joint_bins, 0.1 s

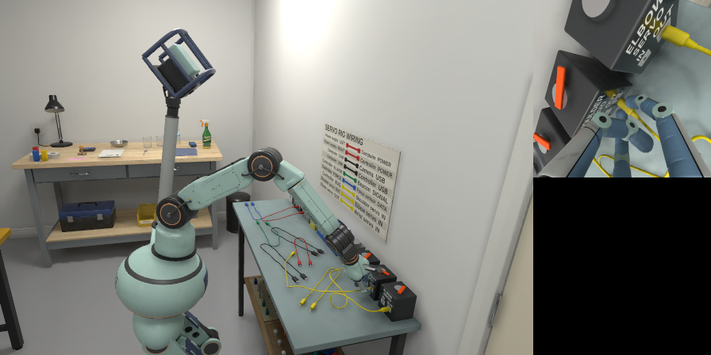R joints 29 45 86 -122 -23 -80, 615 -274 50, 54 2 -84, -84 -3 -54, 20, tips 0 28 101, 12 7 147, -11 6 145. Torso joints 266. Base. Camera -15 -1162 795, 25 92 -32, 97 -25 3

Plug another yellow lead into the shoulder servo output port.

128 129 127 128 128 128 9 128 128 128 128 128 128 128 128 128 128 128 128 128
